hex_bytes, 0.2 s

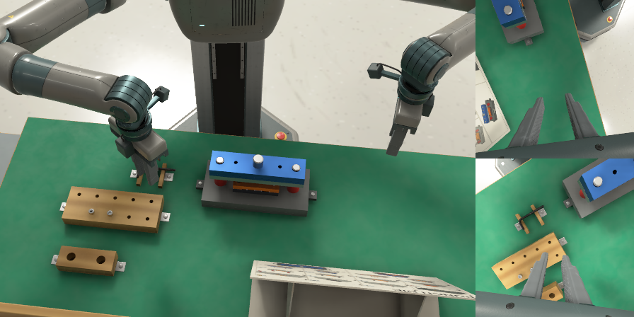R -200 1092 696, 1 100 0, 71 0 -70, 26. L 350 1059 761, 0 100 0, 28 0 96, 41. Base. Camera 2117, 0 83 56, 100 0 0

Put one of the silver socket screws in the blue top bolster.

6916ED8D58187F5645CC18047FF7FE800800800AE3800800800
